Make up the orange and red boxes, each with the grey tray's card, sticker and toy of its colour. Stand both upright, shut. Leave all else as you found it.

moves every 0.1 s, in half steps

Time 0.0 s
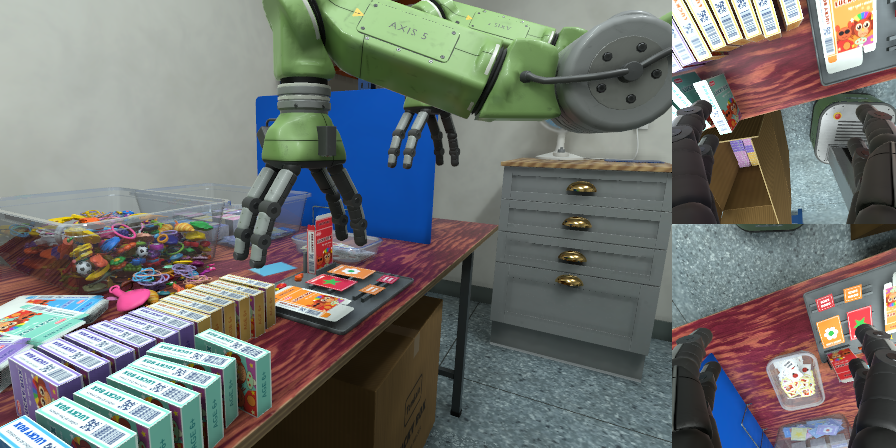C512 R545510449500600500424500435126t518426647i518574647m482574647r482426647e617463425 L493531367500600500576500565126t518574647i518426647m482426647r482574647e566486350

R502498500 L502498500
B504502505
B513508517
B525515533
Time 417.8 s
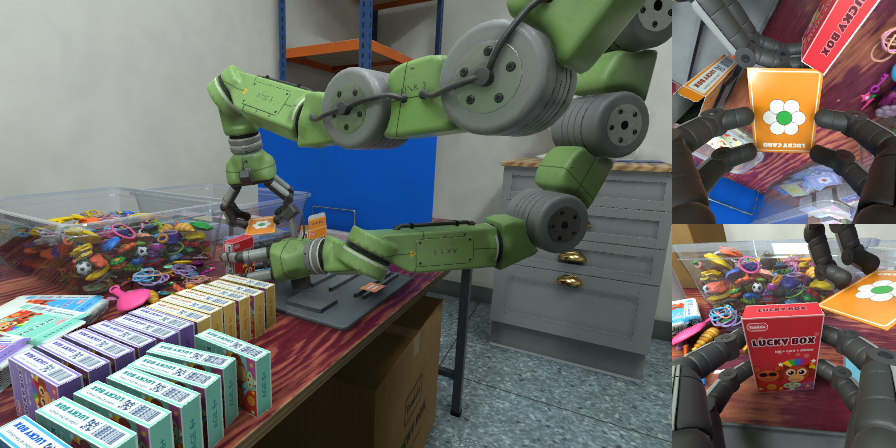C512 R460556428412519543544500590058t518463646i518538647m482538647r482463646e590532416 L465542450512596525401513497049t518532632i518467632m482468632r482532632e514491382

L500498500
hold
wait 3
L500498500
hold
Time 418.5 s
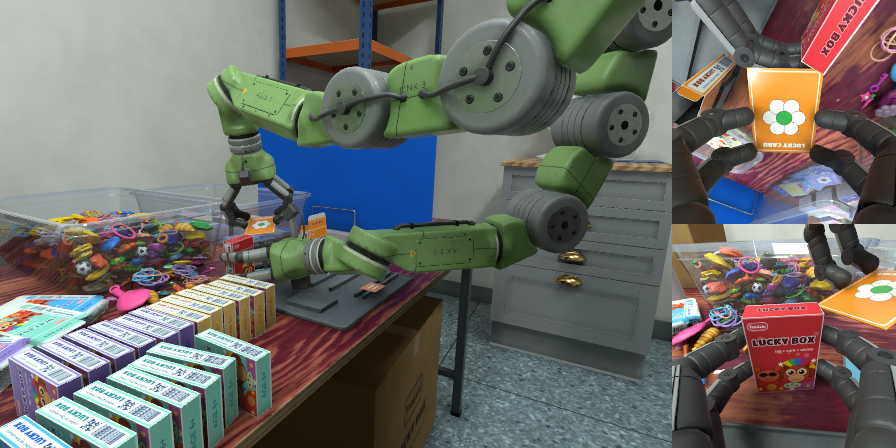C512 R460556428412520543544500590058t518463646i518538647m482538647r482464646e590532416 L465542450512596525401513496049t518532632i518467632m482468632r482532632e514491382

hold
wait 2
L504498498
L504498500
L506498502
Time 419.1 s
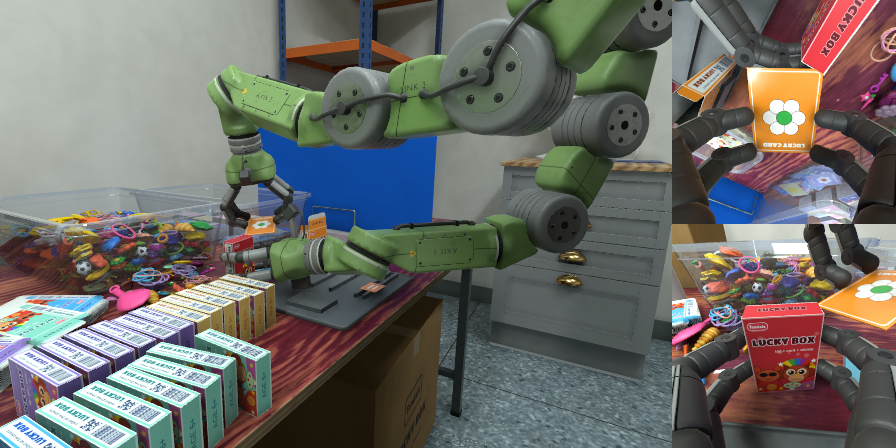C512 R460556428412520543544500590058t518463646i518538647m482538647r482464646e590532416 L465542450512596525401513496049t518532632i518467632m482468632r482532632e514491382

L506496504
L506496504
L506494504
L504492502
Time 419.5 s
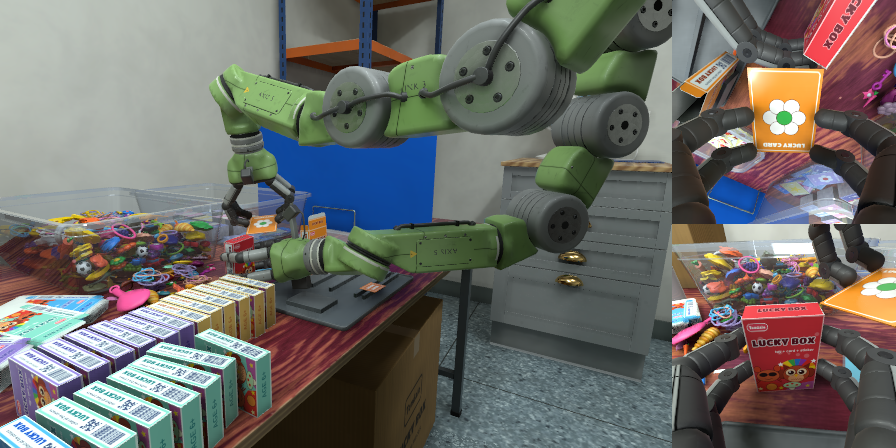C512 R460556428412519543544500590058t518463646i518537647m482538647r482463646e590532416 L466541451512596525401513497049t518532632i518468632m482468632r482532632e514491383

hold
hold
hold
L504498496
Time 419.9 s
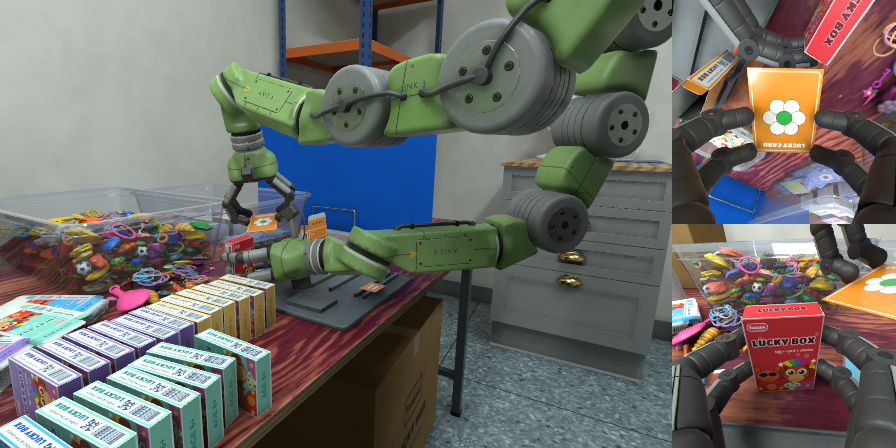C512 R460556428412519543544500590058t518463646i518537647m482538647r482463646e590532416 L466541451512596525401513497049t518532632i518468632m482468632r482532632e514491383

L504496494
L502496490
L498498486
L498502488
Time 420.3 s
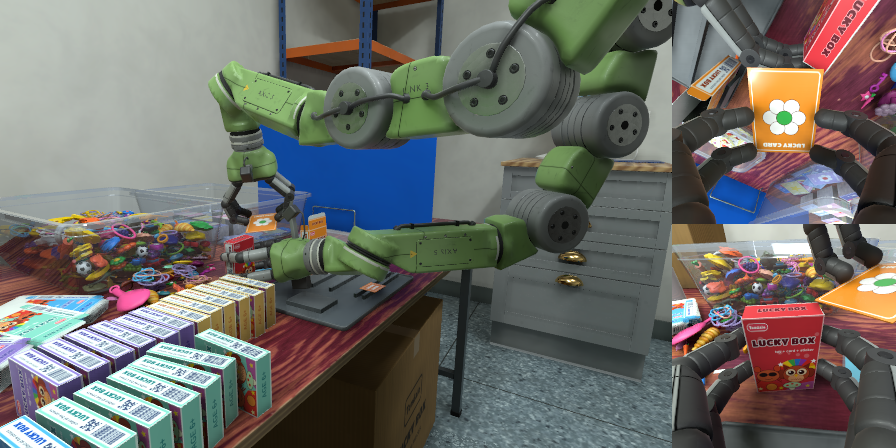C512 R460556428412519543544501590058t518463646i518537647m482538647r482463646e590532416 L466540449512596525401513497049t518532632i518468632m482468632r482532632e514491382

L500504492
L502504496
L502502498
L502502500
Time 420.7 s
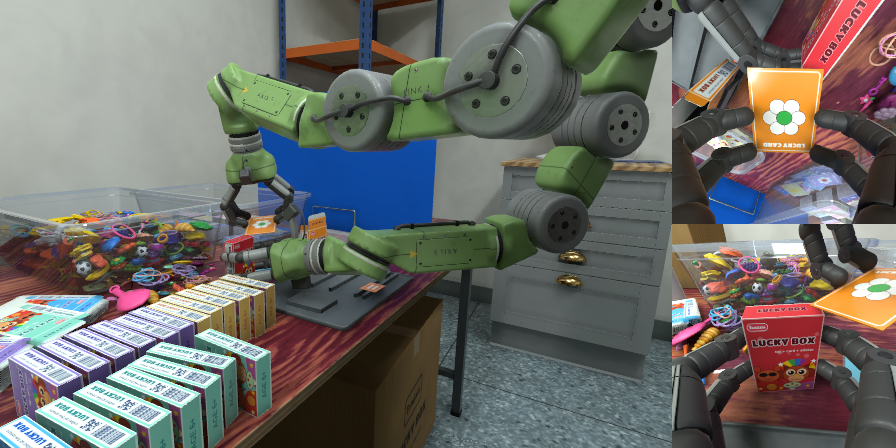C512 R460556428412519543544501590058t518463646i518537647m482538647r482463646e590532416 L466541449512596525401513497049t518532632i518468632m482468632r482532632e514492381

L502502500
hold
hold
hold
Rt500502500i500497500m500497500r500503500
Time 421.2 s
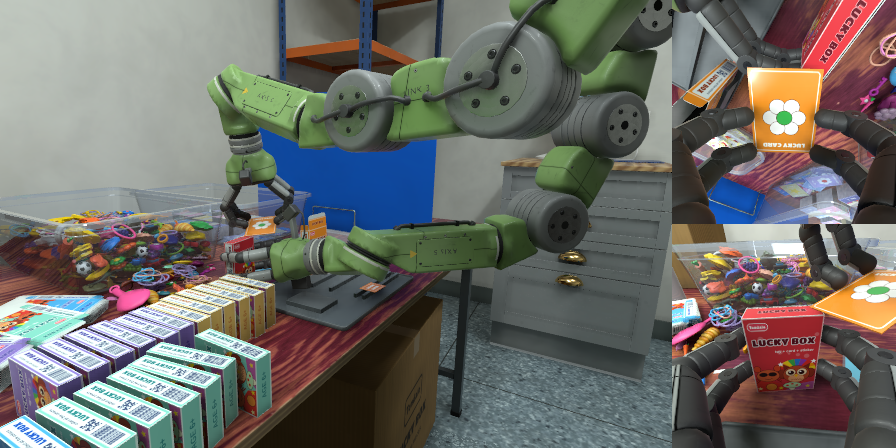C512 R460556428412519543544501590058t518463646i518537647m482538647r482463646e590532416 L466542449512596525401513497049t518532632i518468632m482468632r482532632e514492381

Rt500501500i500499500m500499500r500501500 L502496500
Rt500499500i500501500m500501500r500499500 L502490500
Rt500498500i500502500m500502500r500498500 L502486502
Rt500497500i500502500m500502500r500498500 L504486502
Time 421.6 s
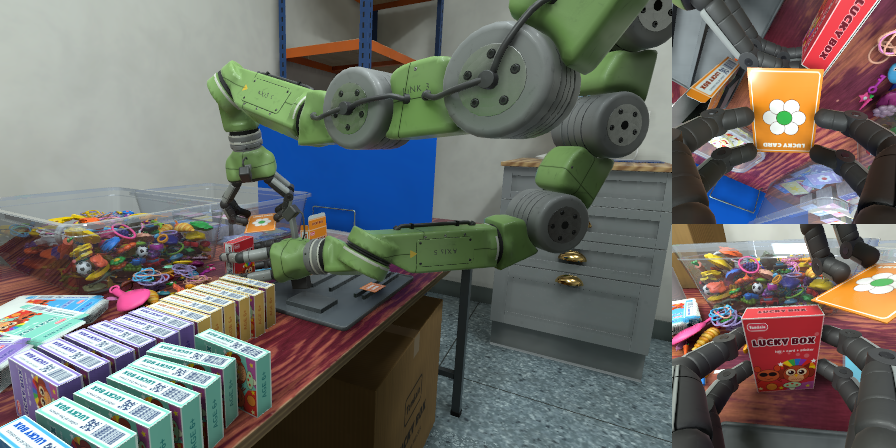C512 R460556428412519543544501590062t518461646i518539647m482539647r482462646e590532416 L466540449512596525401513497049t518532632i518468632m482468632r482532632e514491381

Ri500502500m500502500r500498500 L504486502
Rr500498500 L504486504
Rt500499500r500498500 L504486504
L504488502
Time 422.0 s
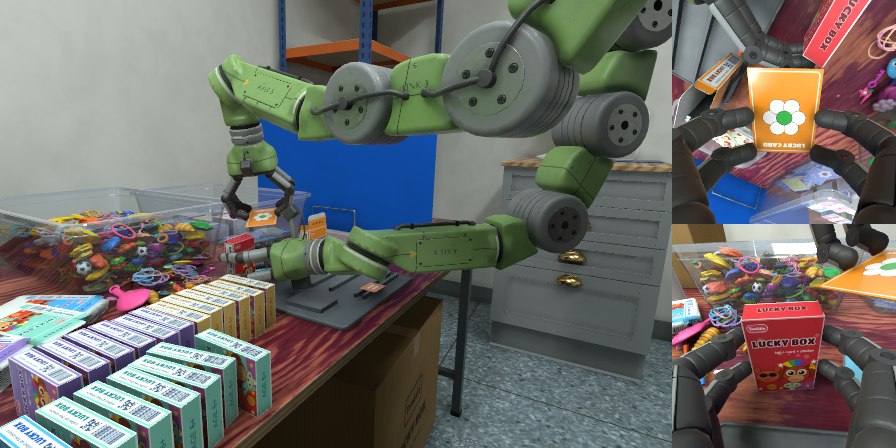C512 R460556428412519543544501590065t518459646i518540647m482541647r482460646e590532416 L466537450512596525401513497049t518532632i518468632m482468632r482532632e514490382

L504492502
hold
hold
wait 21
L500506494
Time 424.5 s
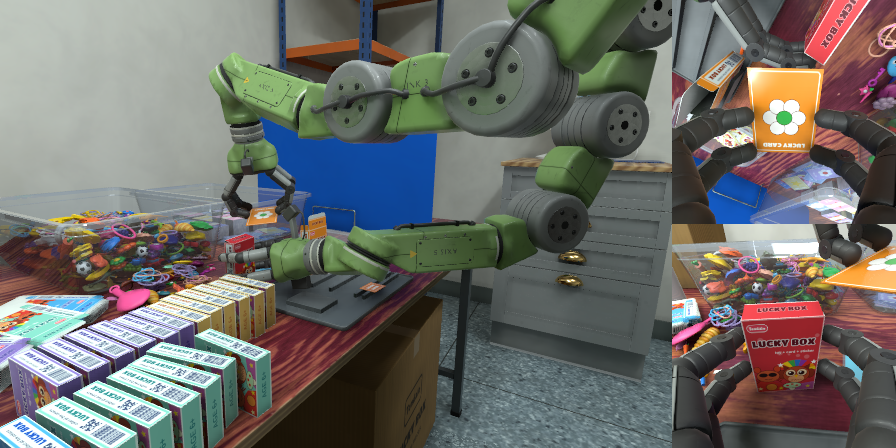C512 R460556428412519543544501590065t518459646i518540647m482541647r482460646e590532416 L466537450512596525401513497049t518532632i518468632m482468632r482532632e514489382

L500512490
L500514490
L500510494
L502508496
